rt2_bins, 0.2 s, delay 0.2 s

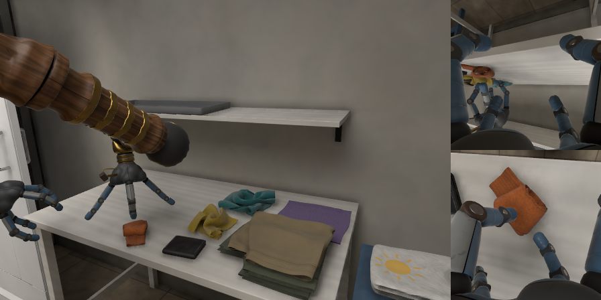R 608 5 70, -18 -21 -96, 63 73 -28, 45, tips 0 -33 178, 144 0 160, 0 32 178, -141 0 162. L 446 262 77, 61 -35 -71, -15 83 -54, 140, tips 0 80 179, 80 0 179, 0 -80 179, -80 0 179. Base. Camera -96 -759 545, 85 46 -25, 47 -88 -3

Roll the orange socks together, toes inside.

0 128 129 121 127 129 130 196 128 126 130 128 128 128 128 132 131 126 128 127 128 128 128 128 128 128 72 128 128 128 128 128 128 128 128 128 128 128 128 128 128 128
